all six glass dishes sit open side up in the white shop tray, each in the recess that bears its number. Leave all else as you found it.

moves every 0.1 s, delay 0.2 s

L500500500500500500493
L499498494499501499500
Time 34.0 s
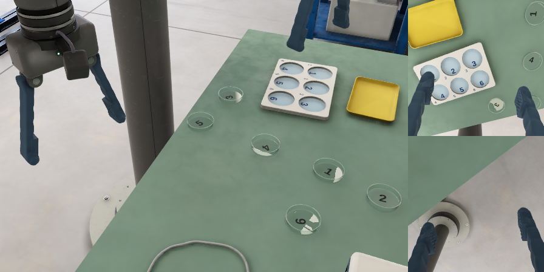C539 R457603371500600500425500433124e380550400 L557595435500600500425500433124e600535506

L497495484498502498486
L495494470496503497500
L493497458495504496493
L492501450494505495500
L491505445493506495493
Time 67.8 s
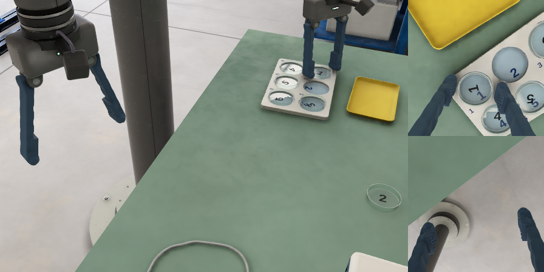C539 R457603371500600500425500433124e380550400 L571630466506599488411500455060e607554547

L504486456496497498500
L505488446495496497510
L505490439494495497500
L505492436494495497507
L505493435494495496500
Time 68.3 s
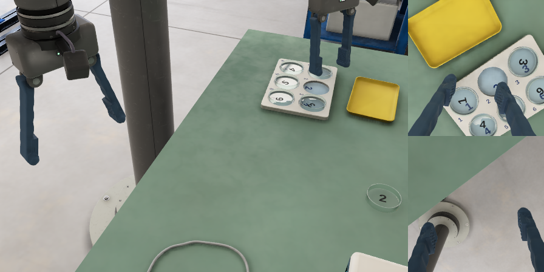C539 R457603371500600500425500433124e380550400 L573623451509598483412500452070e607554533

L505494435494495496500
L505496436494496496500
L505498436493496496500
L505500436493496496500
L504502436493495496500
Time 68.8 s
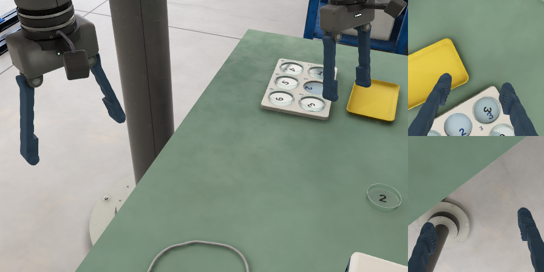C539 R457603371500600500425500433124e380550400 L575621421516596476416500445075e600556512

L504503436494495496500
L504505436494495495500
L505506436493495495500
L505508437493496495500
L505509440493496495500
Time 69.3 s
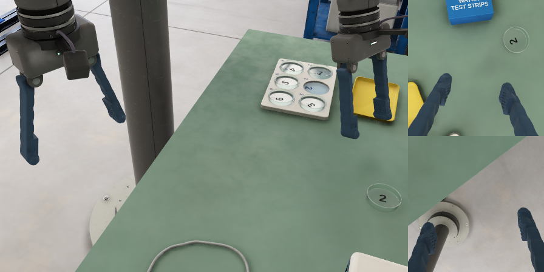C539 R457603371500600500425500433124e380550400 L576622396522593471420500440075e588559492

L504509444494496495500
L503509455494496495500
L503509466495497496500
L502507480496498497500
hold
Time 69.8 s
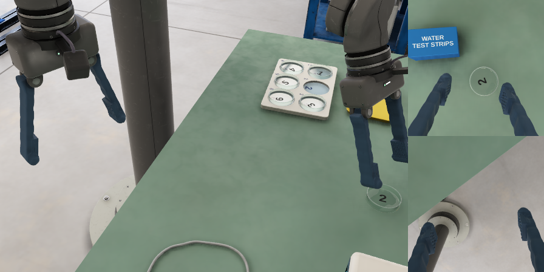C539 R457603371500600500425500433124e380550400 L578626371530589465424500435075e572561476

hold
L501500500
hold
L500501500500500500494
L500508500
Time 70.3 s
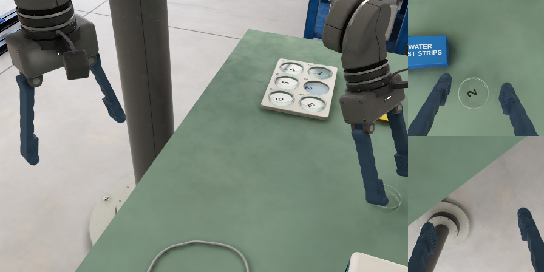C539 R457603371500600500425500433124e380550400 L578626369532587464425500434075e570562475

L500516500500500500486
L501518500
L501515500
hold
L500504500
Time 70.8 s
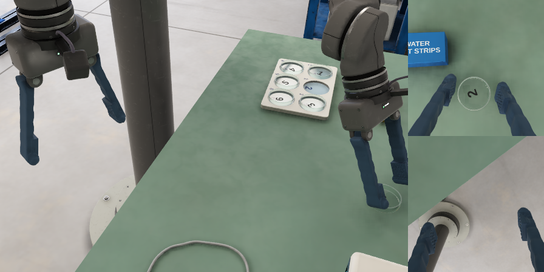C539 R457603371500600500425500433124e380550400 L579632369532587464425500434061e569564475

hold
L500501500500500500489
hold
hold
hold
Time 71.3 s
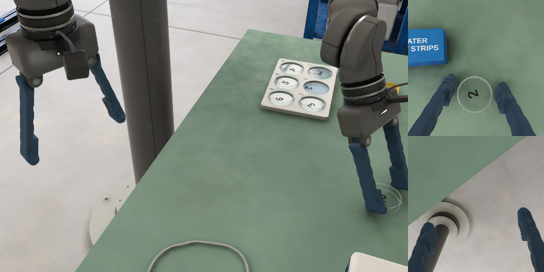C539 R457603371500600500425500433124e380550400 L578633369532587464425500434055e568564475

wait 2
L500491500
L500483502
L499478514500501500500
L496480529500503500500e533494525
L493483545500505500500e544496538
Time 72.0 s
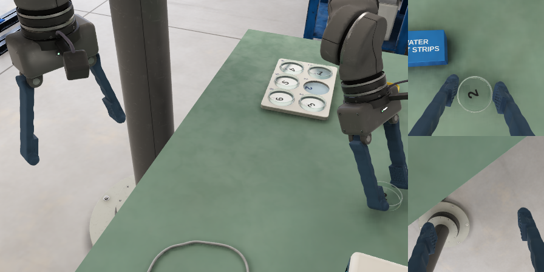C539 R457603371500600500425500433124e380550400 L578628370532587463425500434054e571563476

L492485557501505501500e546496546
L490489565501506501500e544497550
L490491569502506501500
L489495570502506501500
L489497570501506501500
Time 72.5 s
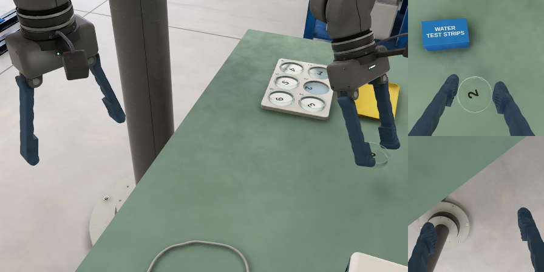C539 R457603371500600500425500433124e380550400 L576622390530587460420500439054e590562495

L489500570501506500500
L490502570501506500500
L489505570502506500500
L490507569502505501500
L490509567501506501500
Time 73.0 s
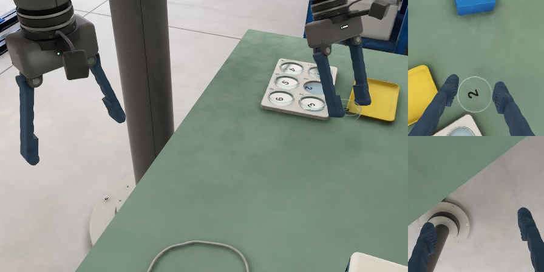C539 R457603371500600500425500433124e380550400 L571621420526587458415500447054e602561519

L491510561501506501500
L492512550501505500500
L494511537501504500500
L496508522
hold
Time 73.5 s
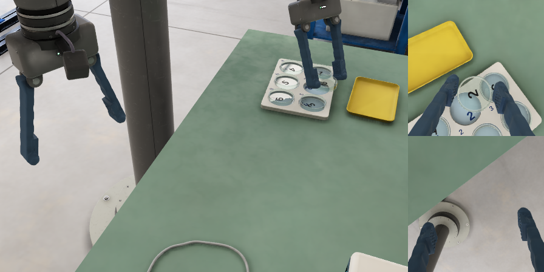C539 R457603371500600500425500433124e380550400 L567625447522587456411500455054e606561539

hold
hold
hold
L500506500
L500512500
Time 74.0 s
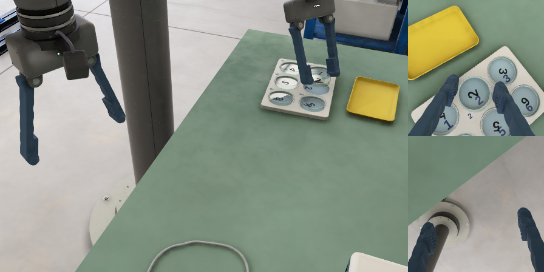C539 R457603371500600500425500433124e380550400 L566626450522588457410500455054e606561541

L500514501e499503501
L500511500500500500510
L500505500500500500506
hold
hold
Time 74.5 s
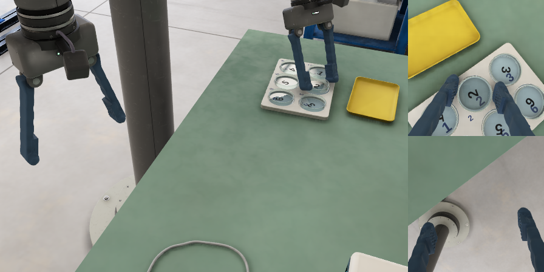C539 R457603371500600500425500433124e380550400 L566631449522588457410500455064e605563541

hold
hold
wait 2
L501491500
L501481500
L501470500504500502500
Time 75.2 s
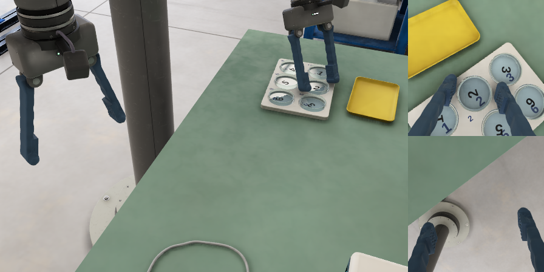C539 R457603371500600500425500433124e380550400 L566630450522588457410500455060e605562541

L500464500509500505521
L500456499514500507500
L499451500517500508540
L499449501519500509540
L498451503519500510540
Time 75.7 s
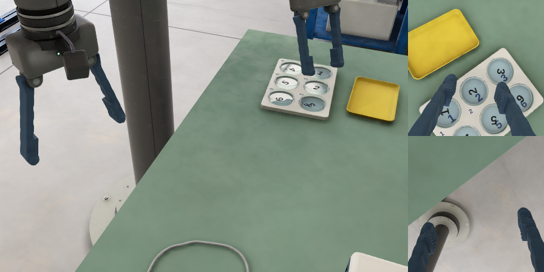C539 R457603371500600500425500433124e380550400 L567617450517593466411500455064e607553536

L497457503518500509525
L497466503514500507500
L498479502510500504500
L499490501505500502500
hold
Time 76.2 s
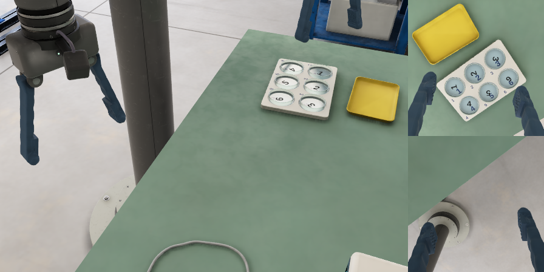C539 R457603371500600500425500433124e380550400 L566598451505599489410500456124e607539528

hold
hold
hold
hold
hold
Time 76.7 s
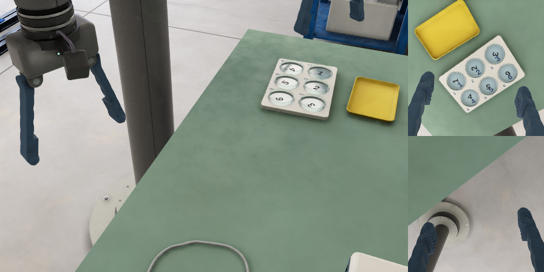C539 R457603371500600500425500433124e380550400 L566597451504600492410500455124e607539527

hold
hold
hold
hold
hold
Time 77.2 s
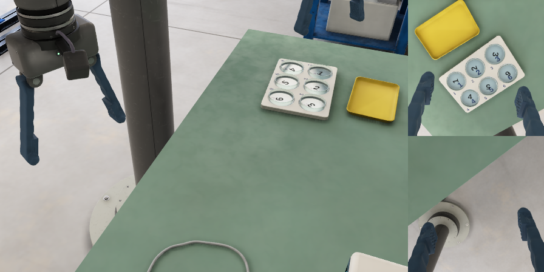C539 R457603371500600500425500433124e380550400 L566597451504600492410500455124e607539527

done
